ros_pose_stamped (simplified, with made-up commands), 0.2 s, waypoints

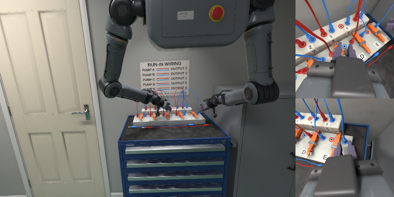R 500 -223 92, 77 26 -58, 34 -94 2, 21. L 517 24 103, 62 -54 -58, -67 -74 -3, 21. Base. Camera -602 157 463, 97 2 -23, 1 -100 -5
right_pose: {position: {x: 0.5003, y: -0.2233, z: 0.0915}, orientation: {x: -0.876, y: -0.157, z: -0.451, w: 0.067}}
right_gripper: {position: 0.0206}
left_pose: {position: {x: 0.5168, y: 0.0244, z: 0.1034}, orientation: {x: 0.827, y: -0.323, z: 0.433, w: 0.154}}
left_gripper: {position: 0.0213}
base: {forward: 0.0000, left: 0.0000, turn_left: 0.000}

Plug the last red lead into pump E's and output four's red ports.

right_pose: {position: {x: 0.4843, y: -0.2241, z: 0.0984}, orientation: {x: -0.889, y: -0.183, z: -0.420, w: -0.004}}
left_pose: {position: {x: 0.4830, y: 0.0552, z: 0.1042}, orientation: {x: 0.830, y: -0.352, z: 0.424, w: 0.088}}
base: {forward: -0.0001, left: 0.0002, turn_left: 0.000}
